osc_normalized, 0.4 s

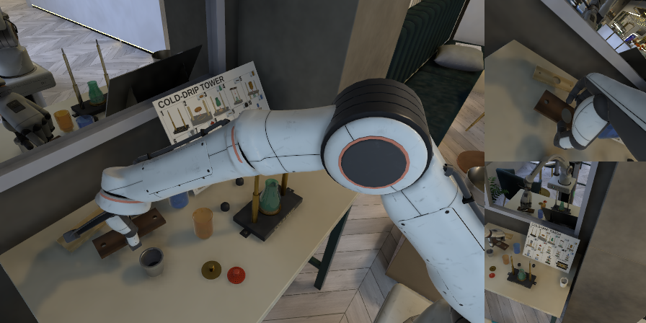R 757 204 44, 0 -5 -100, 98 -20 1, 30, tips 23 31 158, 24 102 158, 9 63 93, -14 60 83, -31 58 76. Base. Camera 221 393 689, 49 -60 -64, -76 -65 2

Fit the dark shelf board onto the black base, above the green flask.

[-0.033, -0.040, 0.160, 0.000, 0.000, 0.000, 0.77, 0.001, 0.020, -0.008, -0.003, -0.012, -0.008, 0.000, 0.007, -0.013, 0.000, 0.007, -0.014, 0.001, 0.007, -0.015, 0.000, 0.000, 0.000]
